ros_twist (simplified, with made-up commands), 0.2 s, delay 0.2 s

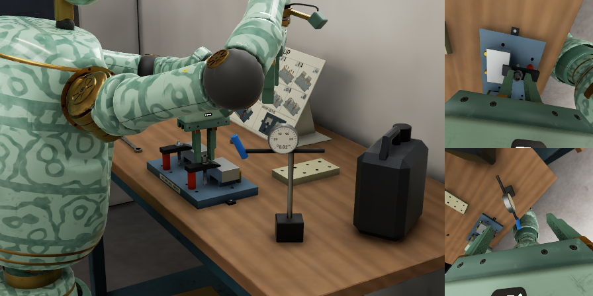R 396 -334 333, -1 0 -100, -61 -79 0, 110. L 407 -41 96, 0 0 -100, -100 4 0, 23. Base. Camera -329 -1454 716, 45 82 -35, 87 -49 -1

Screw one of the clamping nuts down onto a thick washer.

right_twist: {linear: {x: 0.000, y: 0.000, z: 0.000}, angular: {x: 0.00, y: 0.00, z: 0.00}}
right_gripper: {position: 0.110}
left_twist: {linear: {x: 0.000, y: -0.004, z: 0.000}, angular: {x: 0.00, y: 0.00, z: 1.33}}
left_gripper: {position: 0.023}
cmd_vel: {linear: {x: 0.000, y: 0.000}, angular: {z: 0.00}}
